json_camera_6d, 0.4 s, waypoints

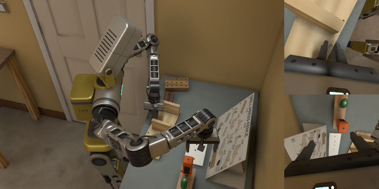R 253 235 1314, 5 69 72, -100 1 7, 104. L 67 148 1788, -1 91 42, -99 -8 14, 22. Base. Camera 1445, -5 -69 -73
{"right": {"position": [0.253, 0.235, 1.314], "rotation": [-0.037, 0.726, -0.687, -0.998, 0.011, 0.065], "gripper": 0.104}, "left": {"position": [0.067, 0.148, 1.788], "rotation": [-0.164, 0.416, -0.895, -0.986, -0.082, 0.142], "gripper": 0.022}, "base": [0.000, 0.000, 0.000]}

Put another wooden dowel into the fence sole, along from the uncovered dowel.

{"right": {"position": [0.253, 0.236, 1.314], "rotation": [-0.037, 0.726, -0.687, -0.998, 0.011, 0.065], "gripper": 0.104}, "left": {"position": [0.065, 0.107, 1.755], "rotation": [-0.252, 0.406, -0.879, -0.967, -0.149, 0.208], "gripper": 0.022}, "base": [0.000, 0.000, 0.000]}
